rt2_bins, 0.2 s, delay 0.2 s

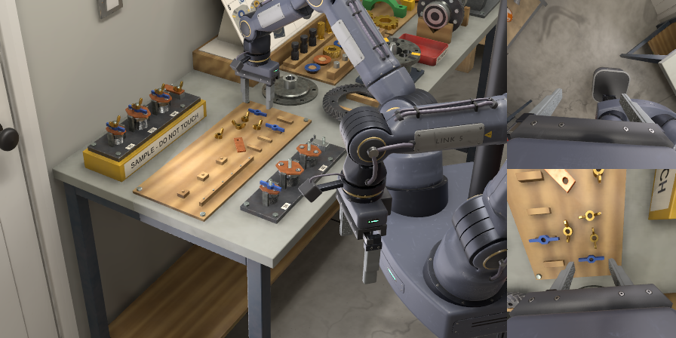R 303 -650 49, 0 0 -100, 72 -70 0, 64. L 342 285 309, 0 0 -100, 0 -100 0, 110. Base. Camera 718 1267 1210, -17 -80 -58, -98 21 -1

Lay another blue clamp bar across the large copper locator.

0 128 128 122 128 128 128 107 128 128 128 128 128 128 0 128 128 128
